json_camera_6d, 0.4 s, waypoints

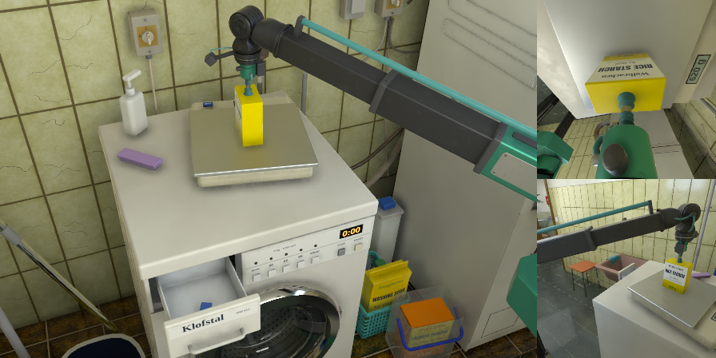R -52 -218 1412, 0 79 62, -37 -58 73, 0. Camera 1914, 1 -79 -62
{"arm": {"position": [-0.052, -0.218, 1.412], "rotation": [-0.928, 0.228, -0.294, -0.372, -0.576, 0.728], "gripper": 0.000}}

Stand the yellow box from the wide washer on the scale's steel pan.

{"arm": {"position": [-0.052, -0.215, 1.414], "rotation": [-0.928, 0.228, -0.294, -0.372, -0.575, 0.729], "gripper": 0.040}}
